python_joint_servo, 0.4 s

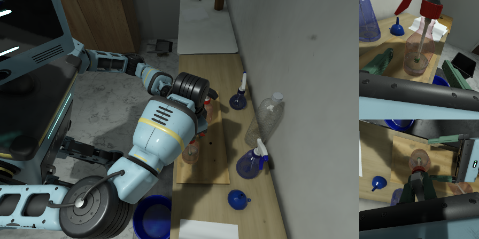R joints 132 8 -87 70 -82 96 -145, 573 -10 192, 0 1 -100, -46 89 1, 16. L joints 77 40 -59 103 -82 28 -42, 556 31 85, 32 -91 -26, -94 -34 1, 104. Torso joints 323. Base. Camera 572 -330 720, -6 58 -81, 100 3 -5
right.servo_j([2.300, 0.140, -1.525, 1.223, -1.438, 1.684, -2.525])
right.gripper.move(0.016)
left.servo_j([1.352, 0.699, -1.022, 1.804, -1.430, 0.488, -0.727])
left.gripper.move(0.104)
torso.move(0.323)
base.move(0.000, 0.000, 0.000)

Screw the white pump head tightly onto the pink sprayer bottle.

right.servo_j([2.299, 0.141, -1.525, 1.228, -1.439, 1.682, -2.521])
right.gripper.move(0.000)
left.servo_j([1.374, 0.634, -1.067, 1.744, -1.467, 0.460, -0.714])
